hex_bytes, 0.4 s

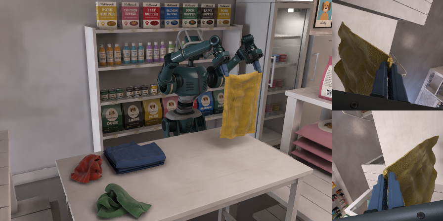R 340 349 1636, 26 83 -50, -37 56 74, 4. L 554 347 1741, 27 83 -50, 37 -56 -74, 4. Base. Camera 1723, 0 33 95, 100 -1 0

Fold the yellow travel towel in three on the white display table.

8058A78FA800800800FFF8007628F1800800800FFF800800800
